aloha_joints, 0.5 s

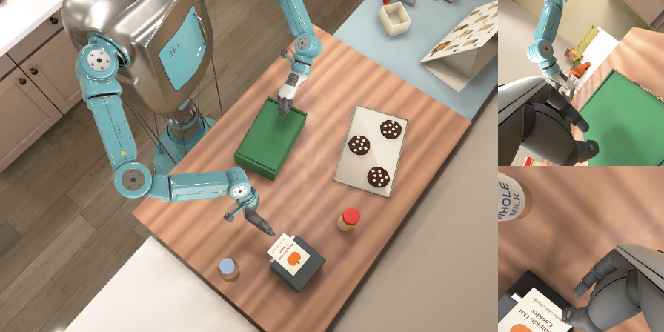R joints 59 46 -80 82 43 -57 -115, 581 -347 991, 88 -23 -41, -39 13 -91, 9, tips 15 30 125, 15 64 125, 6 43 75. L joints 51 34 -66 87 103 -46 -70, 454 38 1031, 16 -35 -93, 7 94 -34, 6, tips 15 -32 124, 15 -62 125, 6 -44 74. Torso joints 475. Base. Camera 674 -604 2250, -18 31 -93, 89 46 -2
[0.882, 0.593, -1.147, 1.517, 1.802, -0.803, -1.229, 0.06, 0.015, -0.032, 0.124, 0.015, -0.062, 0.125, 0.006, -0.044, 0.074, 1.038, 0.803, -1.404, 1.435, 0.748, -0.994, -2.015, 0.09, 0.015, 0.030, 0.125, 0.015, 0.064, 0.125, 0.006, 0.043, 0.075, 0.475, 0.000, 0.000, 0.000]

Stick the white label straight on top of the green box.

[0.882, 0.592, -1.147, 1.517, 1.801, -0.803, -1.228, 0.07, 0.015, -0.031, 0.124, 0.015, -0.063, 0.125, 0.006, -0.044, 0.074, 1.025, 0.804, -1.410, 1.409, 0.705, -0.958, -2.012, 0.09, 0.015, 0.030, 0.125, 0.015, 0.064, 0.125, 0.006, 0.043, 0.075, 0.475, 0.000, 0.000, 0.000]
